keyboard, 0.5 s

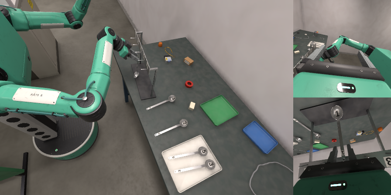R -23 543 638, 69 70 19, -25 -1 97, 32. L -231 274 755, 18 7 -98, -98 -11 -19, 110. Base. Camera 773, 7 84 54, 100 -8 0

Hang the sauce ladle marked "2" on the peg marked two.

R> a18 f11 s49 i13 e11 j4
